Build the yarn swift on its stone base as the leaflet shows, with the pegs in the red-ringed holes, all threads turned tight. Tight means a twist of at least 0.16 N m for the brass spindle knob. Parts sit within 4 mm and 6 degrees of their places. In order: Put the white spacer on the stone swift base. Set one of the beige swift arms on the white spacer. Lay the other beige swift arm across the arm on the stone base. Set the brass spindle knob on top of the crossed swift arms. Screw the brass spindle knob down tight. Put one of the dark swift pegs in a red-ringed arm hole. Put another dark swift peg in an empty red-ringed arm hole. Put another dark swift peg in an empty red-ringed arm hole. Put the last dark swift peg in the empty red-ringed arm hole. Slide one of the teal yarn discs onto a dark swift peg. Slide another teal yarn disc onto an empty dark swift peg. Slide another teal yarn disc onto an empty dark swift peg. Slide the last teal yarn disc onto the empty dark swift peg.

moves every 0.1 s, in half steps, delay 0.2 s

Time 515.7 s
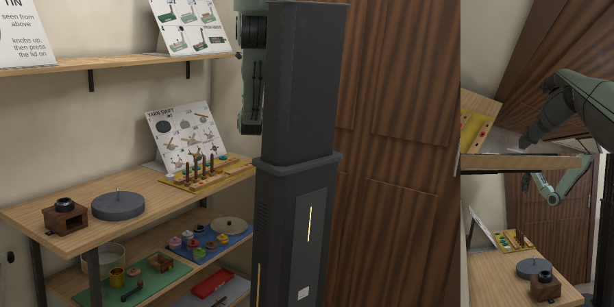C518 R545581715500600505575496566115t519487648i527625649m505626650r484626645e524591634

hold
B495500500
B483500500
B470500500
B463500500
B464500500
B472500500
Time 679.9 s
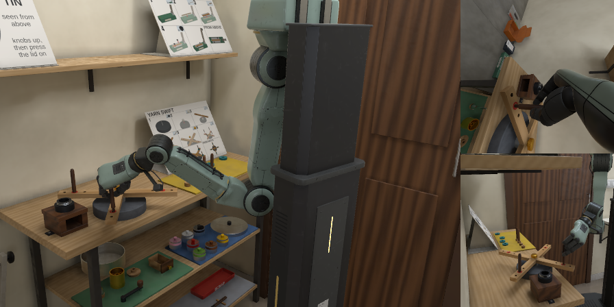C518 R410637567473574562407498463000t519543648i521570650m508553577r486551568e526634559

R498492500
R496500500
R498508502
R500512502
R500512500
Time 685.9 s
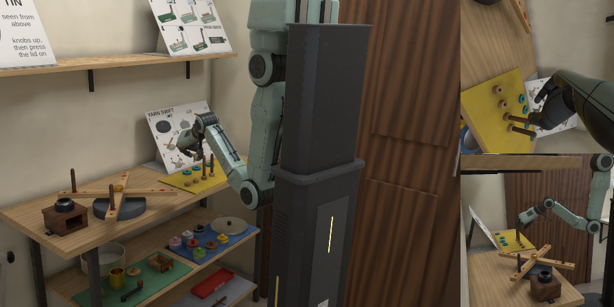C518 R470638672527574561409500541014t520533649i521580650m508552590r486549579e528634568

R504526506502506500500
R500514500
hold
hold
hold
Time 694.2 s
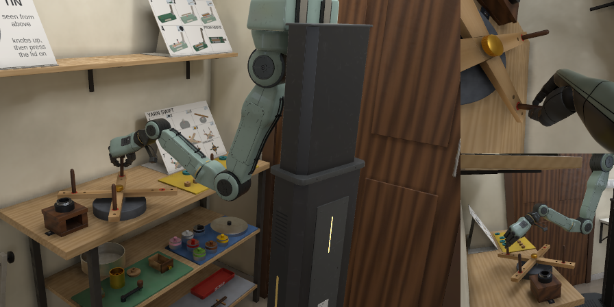C518 R399638644480573565402491480002t522541649i522570651m508554575r486551568e507629576

Rt501497499i500502499
Rt500493500i499508499m500499504r500499503
Rt499493500i499508499m500499505r500498507
Rt498496500i498505500m500500507r500497508
Rt498500500m500500507r500499507
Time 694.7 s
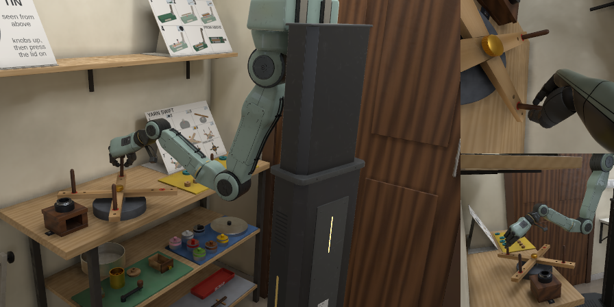C518 R399638644480573565402491480005t522538648i523572651m508554575r486551568e507629576

Rm500500504r500499505
R502498498m500500503r500500503
R506488492m500500503
R509478484
R513466471m500500503
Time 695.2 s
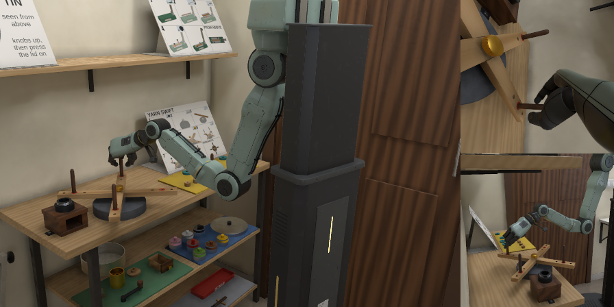C518 R399638644480573565402491480013t520533649i521578650m508553585r486548579e507629576

R512456465t500499500i500501500
R511450475500504498500m499500502
R514452491500508498500
R531460515500510498500m500500501
R554470536500512498500
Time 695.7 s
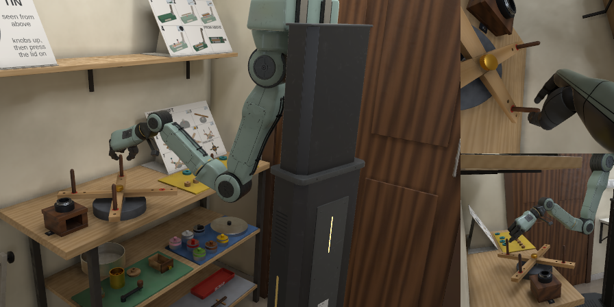C518 R402628637481573565402492480014t520533649i521579650m508552589r486548579e507630574

R574478547500512498500
R586484552500514496500
R588486554500516496500
R586492554500516496500
R587498556500516496500
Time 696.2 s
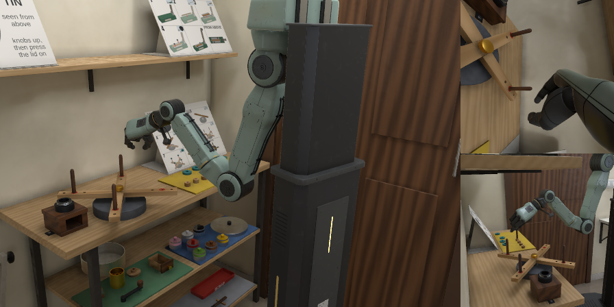C518 R419620647489574567401493491014t520533649i521579650m508552590r486548579e510630576

R589504556500516496500
R588512554502514496500
R588520554502516496500
R586526554500516498500
R584534552500516498500
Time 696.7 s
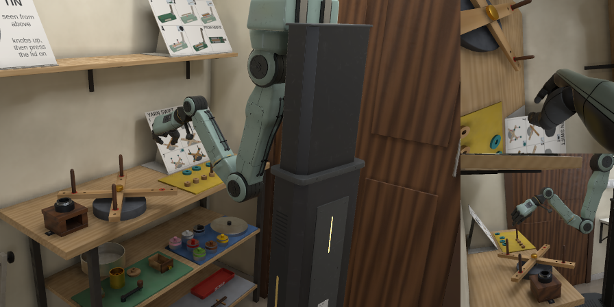C518 R441620661499574567400495504014t520533649i521579650m508552590r486548579e518632577

R580538551502514496500
R580542551502514496500
R578544549500514496500
R576550547500514496500
R560552537502514498500
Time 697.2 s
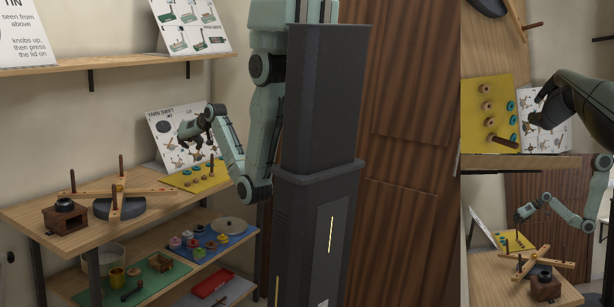C518 R467630677511574567402497519014t520533649i521579650m508552590r486548579e526633574

R539554524502512498500
R519542511502508496500
R506528504502506498500
R500514500
hold
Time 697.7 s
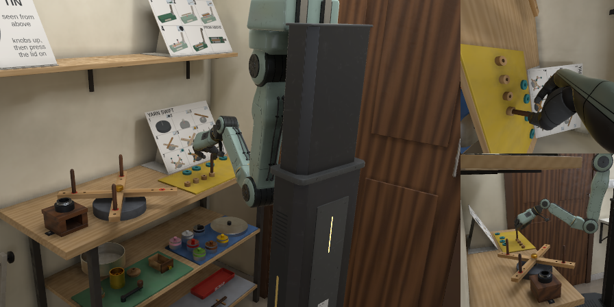C518 R482643686520573565404500529014t520533649i521579650m508552590r486548579e529634570

hold
hold
R500504504
R502508510
R505514518
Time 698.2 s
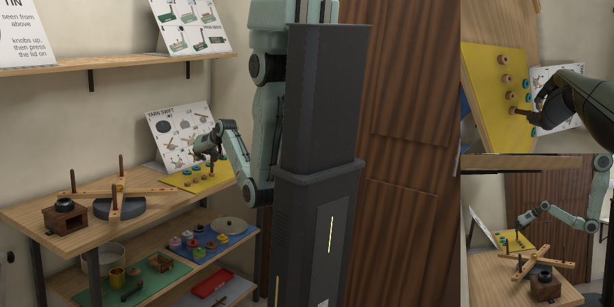C518 R482645686521573565405500531014t520533649i521579650m508552590r486548579e530634569

R507520524
R507522526
R507520524
R507514516
R504510510
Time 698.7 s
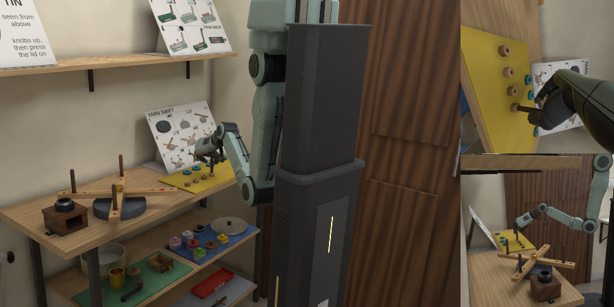C518 R484650692521573565405500531014t520533649i521579650m508552590r486548579e529633572

hold
hold
Rt500502500i500497500
Rt500505500i500494500
Rt500505500i500494500
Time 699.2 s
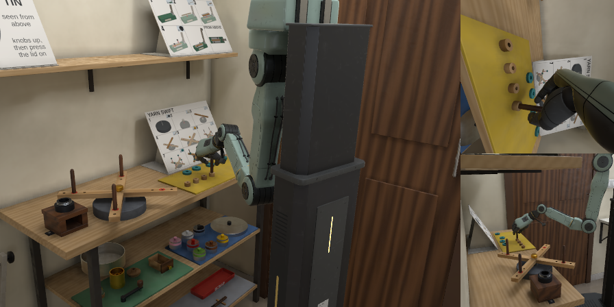C518 R484652694521573565405500531014t520533649i521579650m508552590r486548579e529633573

Rt500505500i501494500
Rt500504500i501494500
Rt500504500i501494500
Rt500505500i501494500
Rt500504499i501495498m500500499
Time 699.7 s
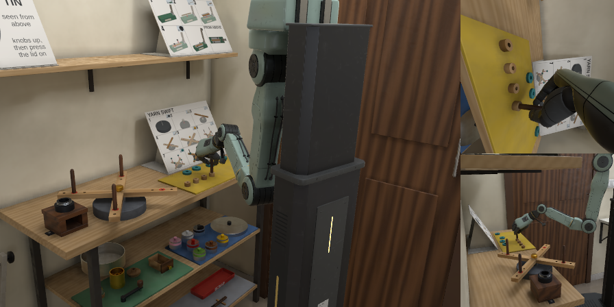C518 R484652694521573565405500531003t520539649i522571651m508552590r486548579e529633573

Rt501511496i502488495m500500497r500500497
Rt502518493i503482492m500499496
Rt502519493i503482493m500500496r500500496
Rt502519493m500500496r500500497
Rt502519494m500500496r500500497
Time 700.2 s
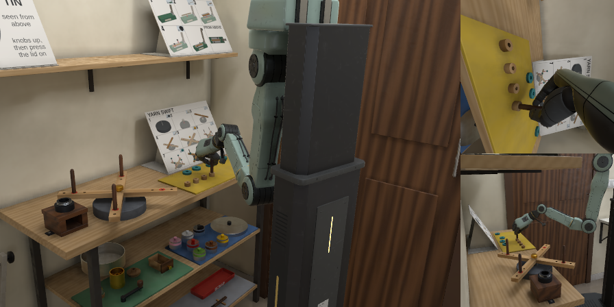C518 R484652694521573565405500531000t520541648i522568650m508552586r486548577e529633573

Ri502482493m500500496r500501497
Rm500500496r500501497
R500498500
R500490500m500500496r500501497
R500480500
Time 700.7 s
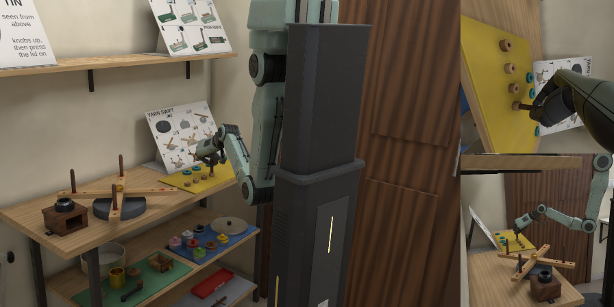C518 R484652694521573565405500531000t520541648i522568650m508552580r486549572e529633573

R500470500
R500462500m500502498r500501498
R498456494498502500500
R491456484498504498500
R478458463500504498500
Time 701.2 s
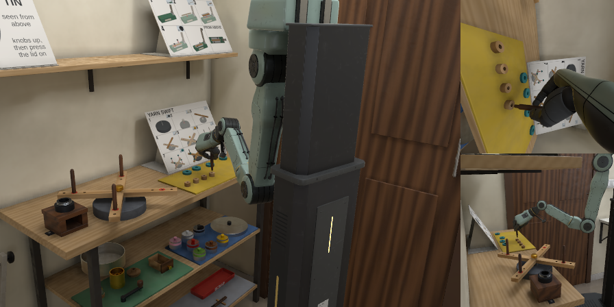C518 R484644693521573565405499531001t519541648i522568650m508554576r486551568e528633575

R465462439500504500500
R459468422500504500500
R454472414500504500500
R454476414500506500500
R452476414
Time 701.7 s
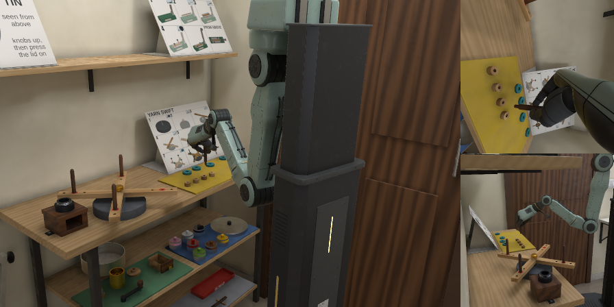C518 R476634678524573564406500534001t519541648i522568650m508555575r486551568e528633571

R452476412498504500500
R452478412498506500500
R452482412
R454484414500504500500
R454486416498504500500
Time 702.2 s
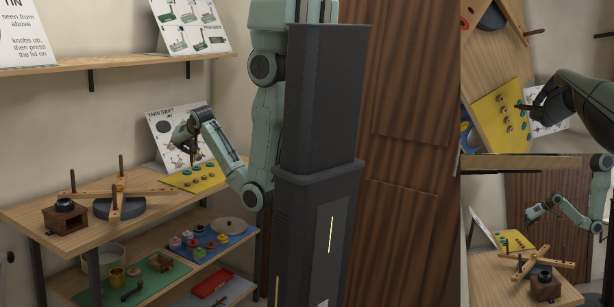C518 R464627653527573563408500539001t519541648i522568650m508555575r486551568e529634564

R452486416498504500500
R450488414498506500500
R450490410
R452492412498504498500
R456496418498504498500
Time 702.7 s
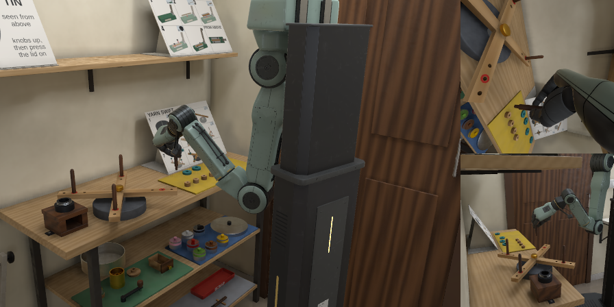C518 R451623629529573562410499543001t519541648i522568650m508555575r486551568e526634563

R463508438500504500500
R474522459500504500500
R487534481
R496542494t504519494r500501500
R500540500498500500500
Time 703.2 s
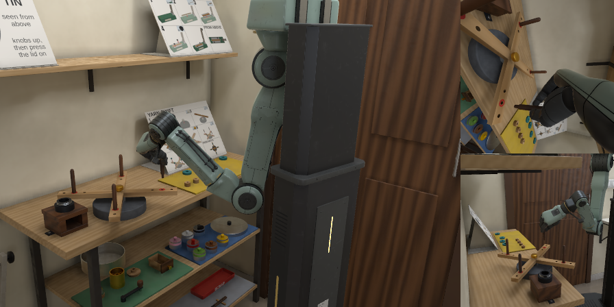C518 R442625612532573561412499547001t519541648i522568650m508555575r486551568e519633561

R502528500
R500514500
R500506498
hold
R500500500
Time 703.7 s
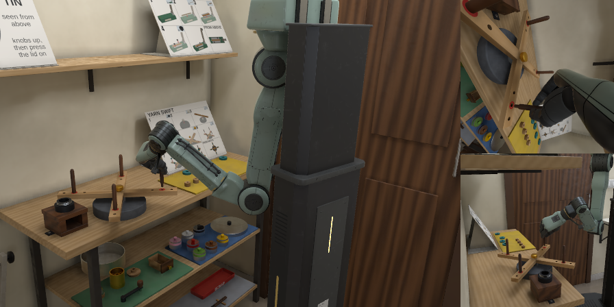C518 R442633612532573560412500547001t520541648i522568650m508555575r486552568e524634561

hold
R500502502
R500506504500500502500
R500510504
R500512502
R500512502
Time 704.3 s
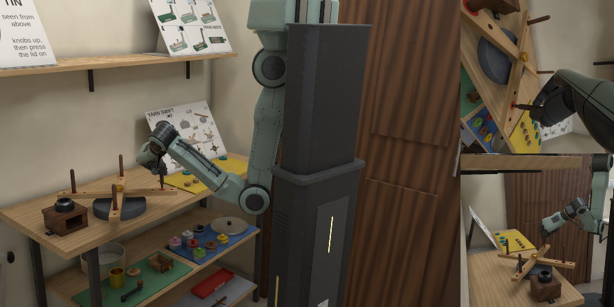C518 R442634612531574560412499547001t520541648i522568650m508555575r486552568e525634561

R500514500
R500512500
R500510500
hold
R500502500
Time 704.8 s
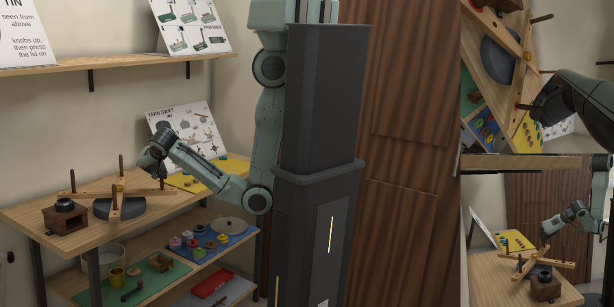C518 R442637612531573560412499547001t520541648i522568650m508555575r486552568e527634561

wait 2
R500504500
R500508500
R500508500
R500504500t503515496i502487496
R500502500t501505499i501496499
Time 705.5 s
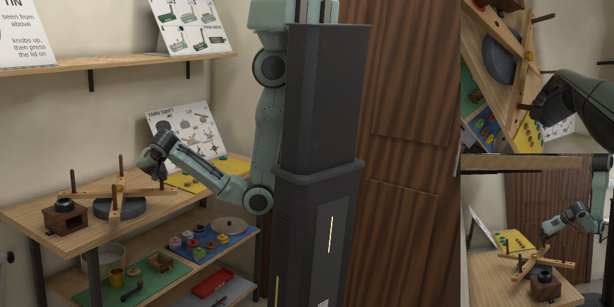C518 R442639612531573560412499547001t520541648i522568650m508555575r486552568e528634560

Rt500499500i500500499
Ri500500499
Rt500499500
Rt500499500i500501500
Rt501497499i500503500
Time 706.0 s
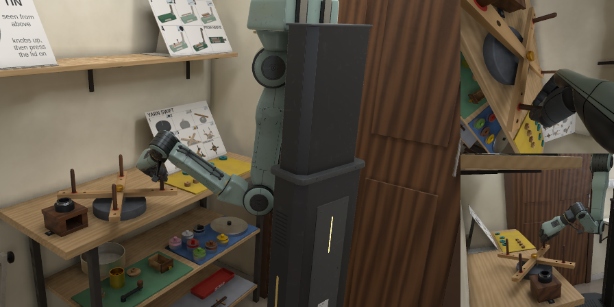C518 R442640612531573560412499547004t519539649i522570650m508555575r486552568e528634560

Rt501493499i499509500m500498503r500498503
Rt500495500i499508500m500500505r500497507
Rt499498500i499505500m500499506r500497508
Rm500497506r500499507
Rt500501500m500498506r500500505
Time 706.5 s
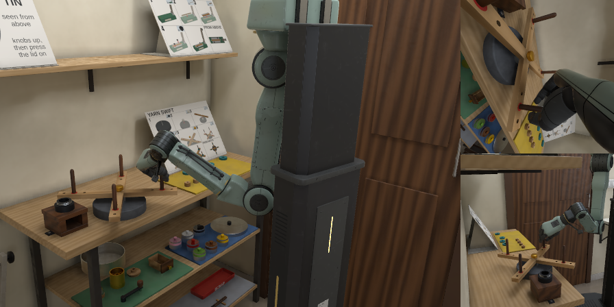C518 R442640612531573560412499547014t520533648i521578650m508554579r486549572e528634560

R500498498m500499505
R498488494r500500502
R493476488m500500503
R487468477m499501502
R485468469
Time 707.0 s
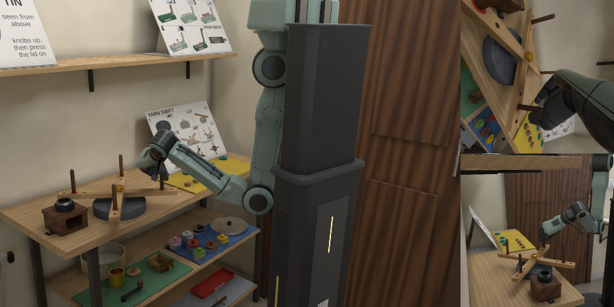C518 R441638611531574560412499547012t519534648i521579650m508551587r486549579e527634560

R487474475m500501502
R491484484
R496492492
hold
hold
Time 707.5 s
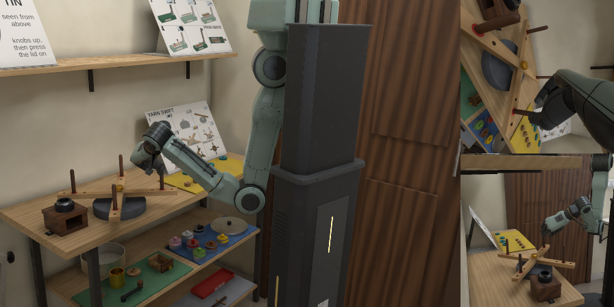C518 R438631605531573560412499547012t519534648i521579650m508552590r486549579e521633560

hold
Rt500495502i499507502
Rt500481503i499521503
Rt500467502i499532501
Rt500463498i500532498
Rt500471496i500526496
hold
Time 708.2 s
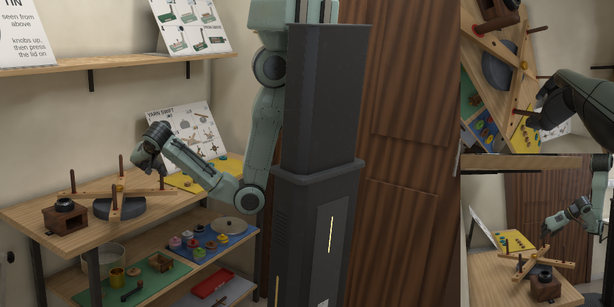C518 R438631605531573560412499547041t519516652i519600653m508552590r486549579e520633560

hold
hold
R500492502500502502500t500501501i500498501
R500482504498506506500t500505501i500495501
R507474514494510510500t500508501i500491501
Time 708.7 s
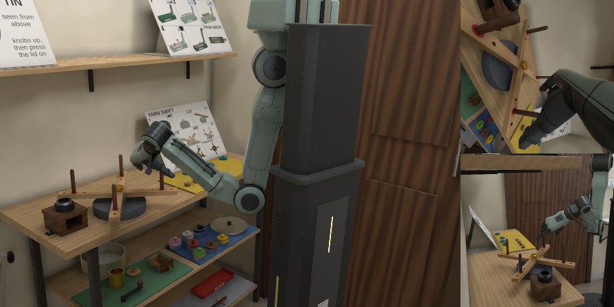C518 R438631605531573560412499547082t519487647i519624649m508552590r486549579e520633560

R513472531493516514500t500511501i500490500
R523484559491520518500t500510501i500490500
R534498583491520520500i500490500
R540508594491522522500t500504499i500490499
R542514598491522524500t500503498i500490492
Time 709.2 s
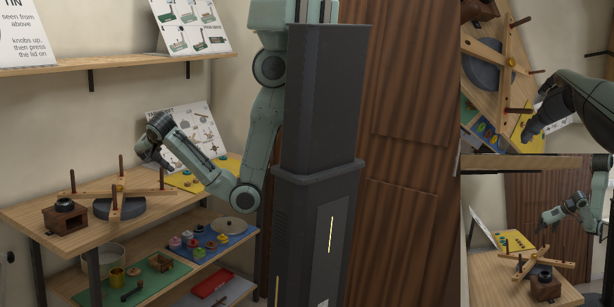C518 R441626612529580552418492557064t519498650i520610650m508552590r486549579e518633562

R542518598491522524500t500506499i501490487
R542518596491524522500t500508499i500495491
R542518596491524522500t500508495i501496492
R542518598493522522500t500510488i501497493
R542520598493522522500t502511483
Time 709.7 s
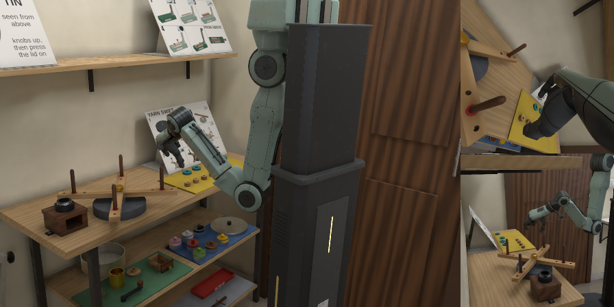C518 R452630639520591537436483575046t520508649i520594638m508552590r486549579e523634565

R542522598491524524500t501508495i501497498m500500499
R542524596491524524500t499498501i500500499
R542524596493524522500t500500496i500501500
R542526596493522522500t500502497i500498500
R542526596491522522500t501508497i501493499m500500497r500500497
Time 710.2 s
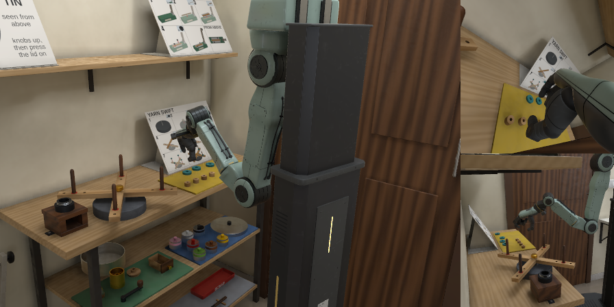C518 R463636665506597525458480589031t521521637i522590632m508552589r486549579e523633572

R542528596491524522500t501500497i500501500m500500501r500499500
R542528596493524522500r500500501
R542530594493524522500r500500502
R542530594491524522500
R542530594491522522500
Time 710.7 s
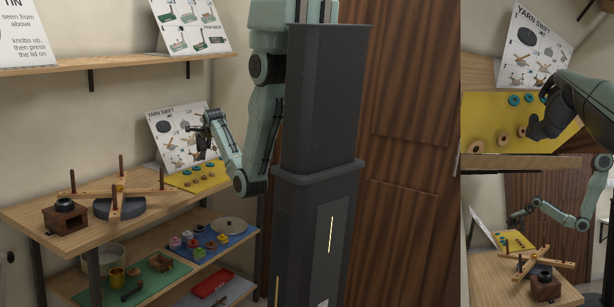C518 R473643692489598515483483597029t522523631i522590631m508552589r486548579e522631584

R542532594491522522500
R542536590493524522500
R538540584493524522500
R527544561493520520500
R518544537495518516500
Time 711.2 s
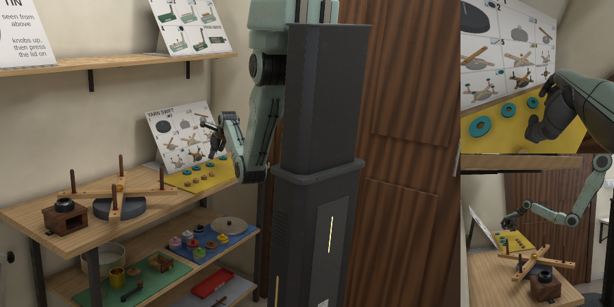C518 R484652718471595510508492599031t522521630i522591632m508552590r486549580e523625601

R509536518496514510500
R502524506498508506500
hold
hold
hold
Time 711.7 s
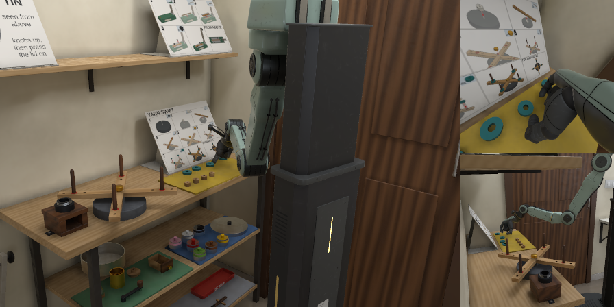C518 R489662728459591509522500598031t522521630i522591632m508552590r486549580e525622608

R494506500
R490510500
R482516503
R476524505
R476526505
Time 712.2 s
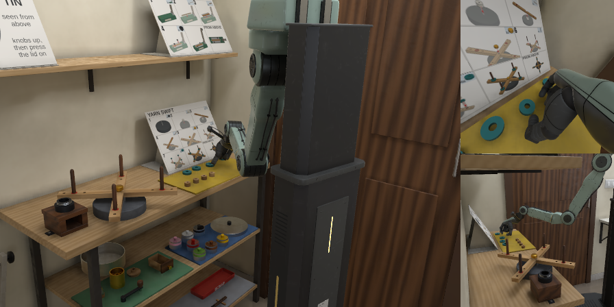C518 R488663728459591509522500597031t522521630i522591632m508552590r486549580e524622608

R478522503
R482516503
R488510503
R494510500i500500501
hold
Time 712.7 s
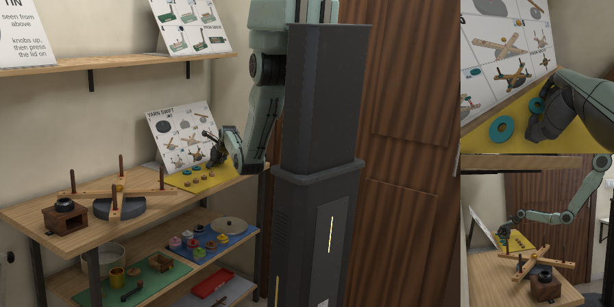C518 R482669729459591509522500598031t522521630i522591631m508552590r486549580e522621609

Rt500502499i500498499
Rt500505499i500495499
hold
Rt500504500i500495500
Rt500504500i501495500
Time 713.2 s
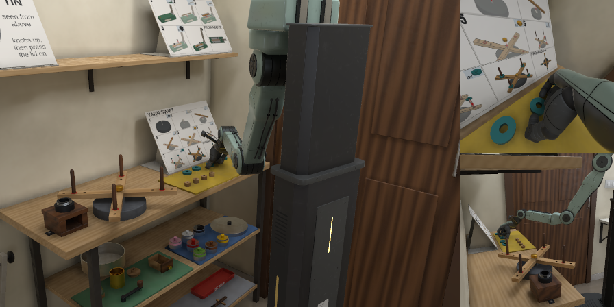C518 R481669729459591510522500597028t522523629i522589630m508552590r486549580e522621610

Rt500504500
Rt500504500i500499500
Rt500501500i500499500m500500499r500500499
Rt500503499i500497499m500500496r500500496
hold
Ri501496499m500500496r500500496
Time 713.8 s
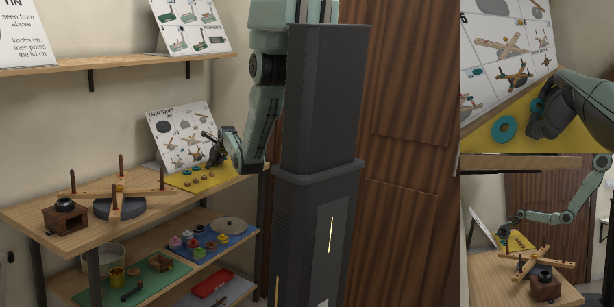C518 R481669729459591509522500597022t523527628i523583630m508552590r486549580e522621610

Rt499502500m500500496r500500497
Rm500500496r500500497
Rm500500496r500501497
hold
Ri500496499m500500497r500501497
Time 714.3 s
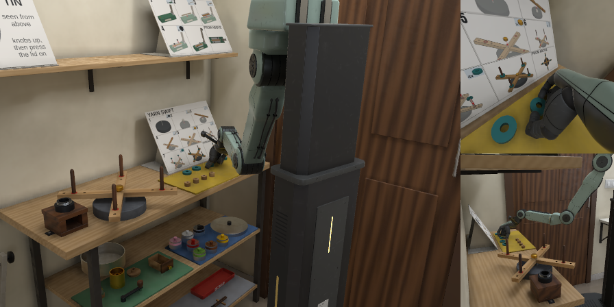C518 R481669729459591510522500597020t523528628i523583630m508552583r486549574e522621610

R500498500
R500488500m500501498r500501498
R500472500500498500500
R498458496500496500500t500500499i500497500m500500501r500500501
R485452483500494500500m500500502r500499502
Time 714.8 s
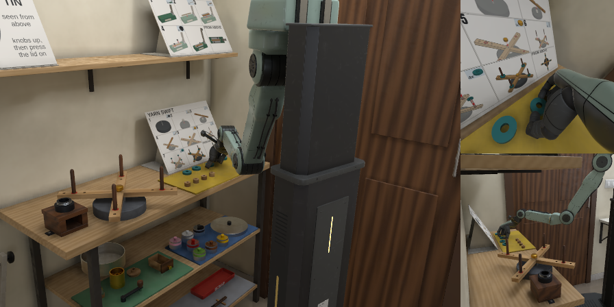C518 R481668729459591509522500597021t522528629i523583630m508553579r486550570e522621609

R466452463500490500500m500500503r500499503
R450456446500490500500t500501500
R437458433500490500500
R433458427500488500500
R433458425498488500500t500502499i501496498m500500499r500500499
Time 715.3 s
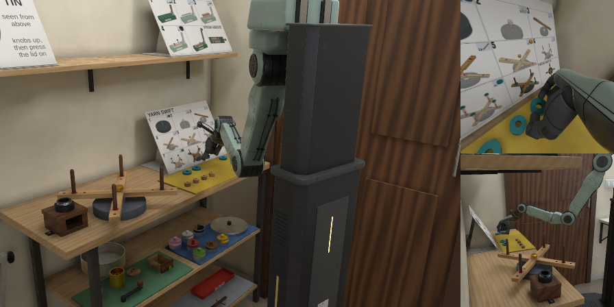C518 R474656721459591507516500599021t522528628i523583631m508553581r486550572e520623606

R433460427498488502500t500503499i501495498m500500498r500501498
R431460427498488502500
R431460427498488500500t500503499m500500498r500501498
R431460425498488500500
R431462425498486500500
